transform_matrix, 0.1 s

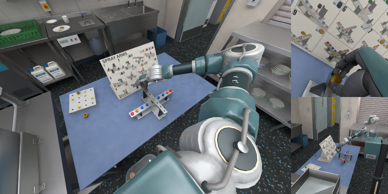R 506 -306 114, 0 0 -100, 100 -6 0, 15, tips 16 32 124, 24 62 125, 5 62 125, -10 40 60, -21 40 54. Base. Head -35 54. Camera 112 -47 650, 48 -33 -81, -57 -82 0
matrix: 0.056 0.998 -0.004 0.506 0.998 -0.056 0.003 -0.306 0.003 -0.004 -1.000 0.114; gripper: 0.015; thumb: 0.016 0.032 0.124; index: 0.024 0.062 0.125; middle: 0.005 0.062 0.125; ring: -0.010 0.040 0.060; little: -0.021 0.040 0.054
base: 0.000 0.000 0.000
head: -0.607 0.949

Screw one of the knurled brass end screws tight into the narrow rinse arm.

matrix: 0.473 0.881 -0.003 0.507 0.881 -0.472 0.006 -0.306 0.003 -0.005 -1.000 0.114; gripper: 0.000; thumb: 0.018 0.059 0.113; index: 0.022 0.049 0.120; middle: 0.005 0.047 0.118; ring: -0.010 0.041 0.058; little: -0.021 0.040 0.053
